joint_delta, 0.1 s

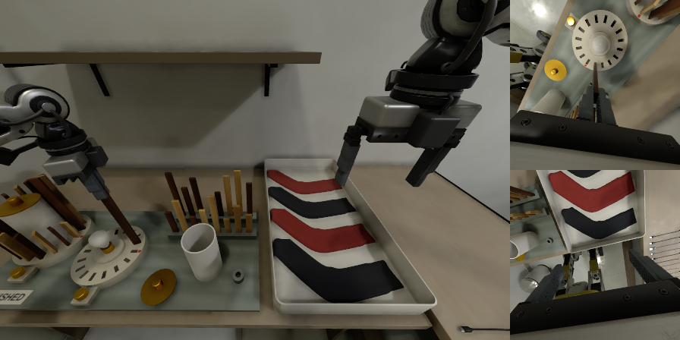R joints 130 51 -102 115 -60 98 -117, 353 -197 375, 0 0 -100, 0 -100 0, 110. L joints 86 70 -74 97 -90 102 -40, 429 384 260, 0 0 -100, 92 40 0, 7. Torso joints 437. Base. Camera 128 2 547, 82 2 -58, 2 -100 0

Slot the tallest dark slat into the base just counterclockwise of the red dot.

L495501498502498494500510 B500500500
